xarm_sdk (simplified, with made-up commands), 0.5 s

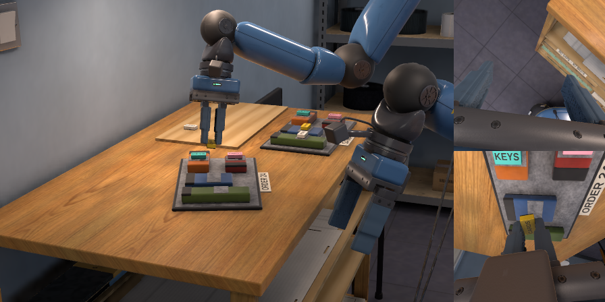R 623 -168 97, 19 28 -94, -98 17 -14, 17. L 557 287 78, 39 1 -92, -17 -98 -8, 94. Base. Camera 1029 1104 512, -31 -90 -31, -94 33 -2
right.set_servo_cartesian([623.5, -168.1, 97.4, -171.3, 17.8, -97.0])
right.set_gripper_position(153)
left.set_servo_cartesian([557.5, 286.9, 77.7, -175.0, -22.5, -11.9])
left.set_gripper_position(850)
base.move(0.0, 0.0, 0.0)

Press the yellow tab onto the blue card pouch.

right.set_servo_cartesian([630.3, -135.9, 80.1, -179.9, 20.1, -108.9])
right.set_gripper_position(81)
left.set_servo_cartesian([557.4, 286.9, 77.8, -175.0, -22.6, -11.9])
